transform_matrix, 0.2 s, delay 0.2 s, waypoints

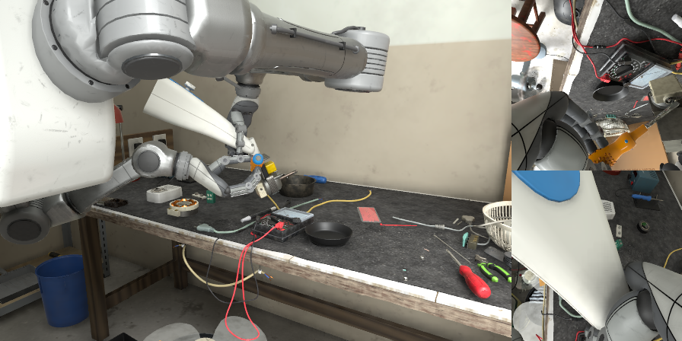R 574 -15 218, -34 -31 -89, 50 73 -46, 6, tips 17 41 131, 25 66 133, 6 60 131, -10 68 130. L 524 -90 198, 77 -55 33, 2 54 84, 18, tips 15 -31 133, 26 -63 135, 7 -67 134, -10 -65 131. Camera -220 -582 389, 82 53 -22, 54 -84 -1
right matrix: -0.792 0.504 -0.344 0.574 0.603 0.734 -0.313 -0.015 0.095 -0.456 -0.885 0.218; gripper: 0.006; thumb: 0.017 0.041 0.131; index: 0.025 0.066 0.133; middle: 0.006 0.060 0.131; ring: -0.010 0.068 0.130
left matrix: 0.641 0.020 0.767 0.524 0.641 0.537 -0.549 -0.090 -0.423 0.844 0.331 0.198; gripper: 0.018; thumb: 0.015 -0.031 0.133; index: 0.026 -0.063 0.135; middle: 0.007 -0.067 0.134; ring: -0.010 -0.065 0.131

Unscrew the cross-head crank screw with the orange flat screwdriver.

right matrix: -0.793 0.513 -0.330 0.575 0.605 0.726 -0.326 -0.016 0.072 -0.458 -0.886 0.221; gripper: 0.000; thumb: 0.009 0.066 0.119; index: 0.023 0.056 0.131; middle: 0.007 0.056 0.129; ring: -0.010 0.060 0.126
left matrix: 0.668 0.030 0.744 0.519 0.624 0.523 -0.581 -0.087 -0.406 0.852 0.331 0.201; gripper: 0.004; thumb: 0.009 -0.069 0.116; index: 0.022 -0.047 0.128; middle: 0.006 -0.054 0.128; ring: -0.010 -0.061 0.130
